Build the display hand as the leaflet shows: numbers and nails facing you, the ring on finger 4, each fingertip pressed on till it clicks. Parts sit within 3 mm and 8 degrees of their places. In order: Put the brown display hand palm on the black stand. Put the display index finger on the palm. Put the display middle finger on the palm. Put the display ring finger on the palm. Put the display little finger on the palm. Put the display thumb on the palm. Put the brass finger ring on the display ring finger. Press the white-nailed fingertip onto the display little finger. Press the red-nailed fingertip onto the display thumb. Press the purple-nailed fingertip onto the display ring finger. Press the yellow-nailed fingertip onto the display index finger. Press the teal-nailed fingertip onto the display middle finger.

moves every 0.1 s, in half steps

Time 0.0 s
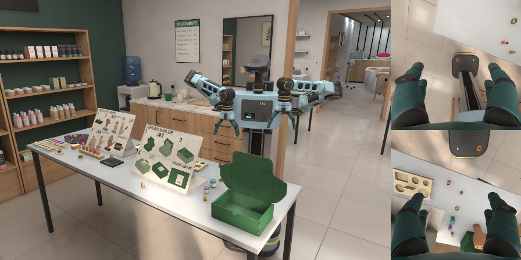C518 R542625620500600500596500471111t519434631i519566631m481566631r481434631e495555678 L612608593500600500404500529112t519566631i519434631m481434631r481566631e684566614

R501500502 L501500502
R501496502 L501496502
R500488503e500490497 L501488502e499490498
R500476503e499478498 L500476503e499478498
R500464503e500464497 L500464503e499464498
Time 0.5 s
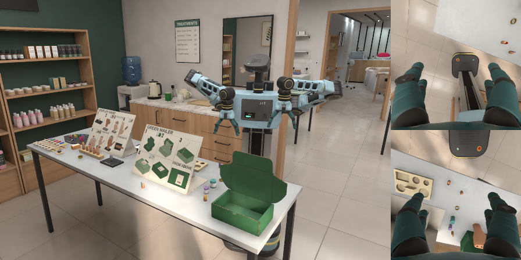C518 R542623620500600500596500471111t519434631i519566631m481566631r481434631e494553678 L612606593500600500404500529112t519566631i519434631m481434631r481566631e684564614

R501454502e500454497 L501454504e499454498
R501442502e502448499 L501442504e497446500
R501436502e503446500 L501434502e497444500
R501438502e501448502 L501438502e497446500
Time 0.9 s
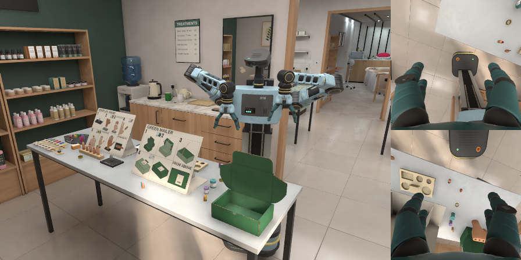C518 R542614620500600500596500471111t519434631i519566631m481566631r481434631e495545678 L612597593500600500404500529112t519566631i519434631m481434631r481566631e684555614

R500444503e502450499 L501444502e497448500
R500448503e502450499 L500448503e499450498
R500450503e500450497 L500450503e499450498
R501448502e500448497 L500450503e499450498
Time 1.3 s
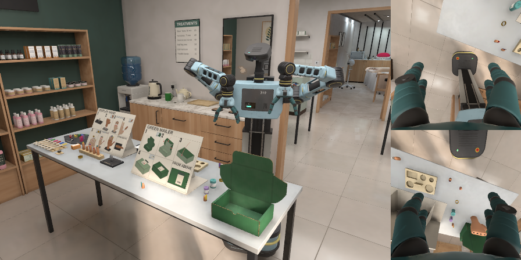C518 R542605620500600500596500471111t519434631i519566631m481566631r481434631e495536679 L612587593500600500404500529112t519566631i519434631m481434631r481566631e684546615

R501446502e500448497 L501448502e499448498
R501446502e500448497 L501446502e499448498
R502448503e500448497 L501448502e499448498
R501448504e500448497 L500448503e499448498
